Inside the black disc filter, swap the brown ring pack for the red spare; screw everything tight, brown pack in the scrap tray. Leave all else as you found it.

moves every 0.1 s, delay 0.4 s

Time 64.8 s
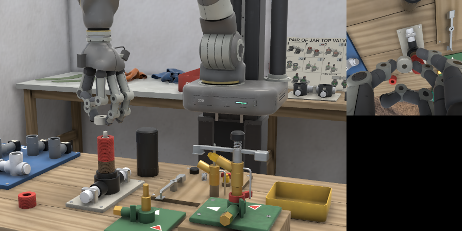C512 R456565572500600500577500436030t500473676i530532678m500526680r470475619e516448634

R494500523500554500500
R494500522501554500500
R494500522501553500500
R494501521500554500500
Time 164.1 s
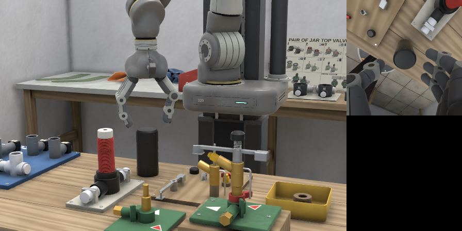C512 R482573600500600500401500484081t500447676i530551678m500551678r470551678e540441649

R500513500t500505500i500495500m500495500r500495500
R500518500t500505500i500495500m500495500r500495500
R499520500t500505500i500495500m500495500r500495500
R499520500t500505500i500495500m500495500r500495500
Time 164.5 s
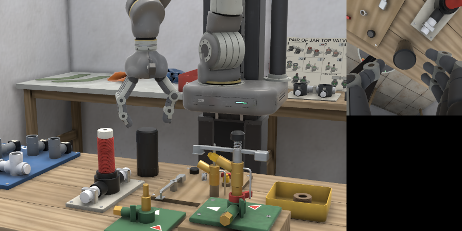C512 R482573599500600500401500484082t500447676i530551678m500551678r470551678e540441649

R499518500t500505500i500495500m500495500r500495500
R500514501t500505500i500495500m500495500r500495500
R500509501t500505500i500495500m500495500r500495500
Rt500505500i500495500m500495500r500495500
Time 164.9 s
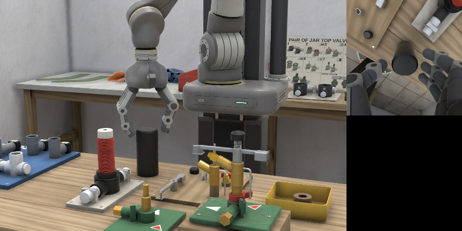C512 R482579599500600500401500484070t500452676i530545678m500546678r470545678e541443640

Rt500505500i500495500m500495500r500495500
Rt500500499i500495500m500501500r500495500
Ri500495500m500501500r500495500
Rt500499500i500495500r500495500
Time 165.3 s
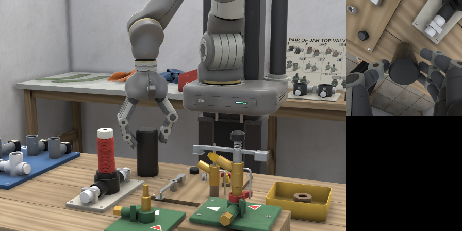C512 R482587600500600500401500484058t500458676i530539678m500539678r470539678e540446634

Ri500495500r500495500
Ri500495500r500495500
Ri500495500r500495500
Ri500495500r500495500
